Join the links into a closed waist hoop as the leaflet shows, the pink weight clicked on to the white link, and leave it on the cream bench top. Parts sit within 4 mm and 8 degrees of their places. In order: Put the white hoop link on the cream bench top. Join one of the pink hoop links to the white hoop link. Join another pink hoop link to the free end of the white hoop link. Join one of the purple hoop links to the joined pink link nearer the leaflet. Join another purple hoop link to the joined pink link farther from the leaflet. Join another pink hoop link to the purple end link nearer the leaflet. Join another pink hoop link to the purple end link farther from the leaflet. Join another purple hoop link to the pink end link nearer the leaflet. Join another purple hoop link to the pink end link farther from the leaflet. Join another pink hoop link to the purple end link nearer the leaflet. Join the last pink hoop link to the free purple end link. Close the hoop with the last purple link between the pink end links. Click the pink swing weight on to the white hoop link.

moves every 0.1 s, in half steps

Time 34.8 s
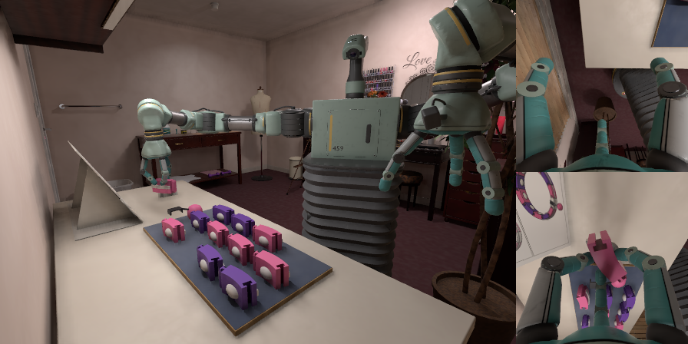C513 R413557472503600504599497513028t500480644i525514646m483507643e450508528 L575531349500600500407500536142t500582647i571459647m429459647e641480373

R434496615502624500500
R432496617502624500500
R427498624502622498500t501506498
R425500626502620498500
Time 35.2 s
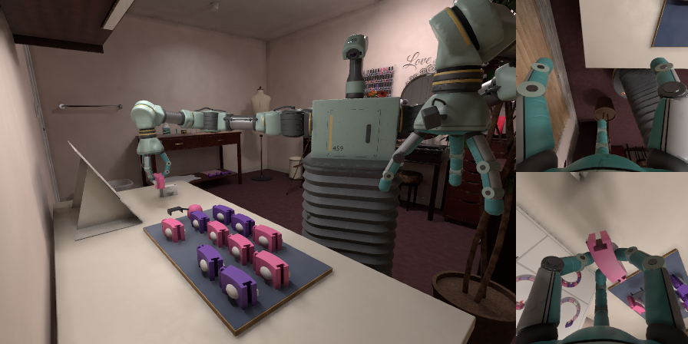C513 R400557492506600501581496441028t500480644i525514646m483507643e452507534 L575531349500600500407500536142t500582647i571459647m429459647e641480373

R427510626500612500500
R432520617502600500500
R451532589502572500500
R470536554502542500500
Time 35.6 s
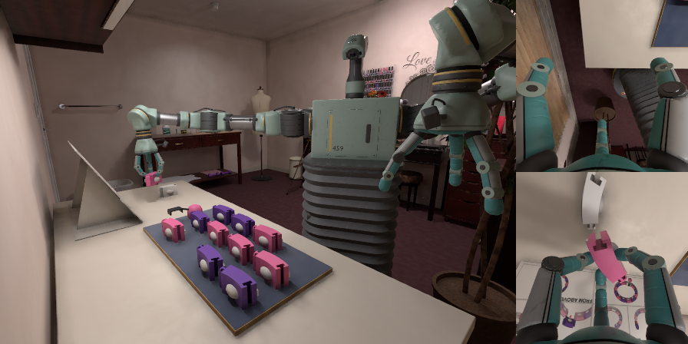C513 R388560512508600497531495405028t500480644i525514646m483507643e451507531 L575531349500600500407500536142t500582647i571459647m429459647e641480373

R487526524500518502500t501506497m510503497
hold
hold
Rt501501500i485491493m504506500
